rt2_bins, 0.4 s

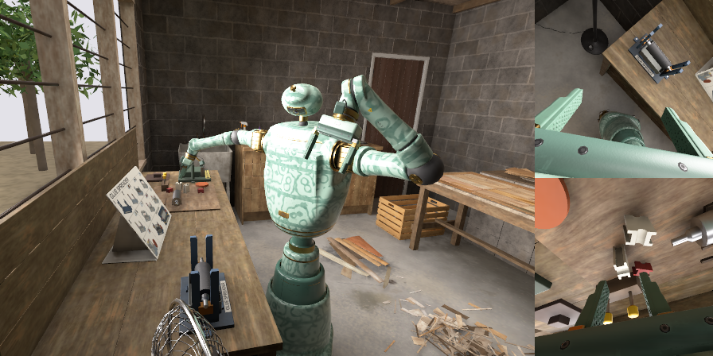R 151 -840 110, 29 -29 -91, 69 72 -1, 43. L 377 329 442, 40 -13 -91, 5 -99 16, 110. Base. Camera 1065 778 616, -69 -67 -27, -70 71 4

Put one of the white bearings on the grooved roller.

0 135 118 100 128 129 131 154 128 128 128 128 128 128 0 128 128 128
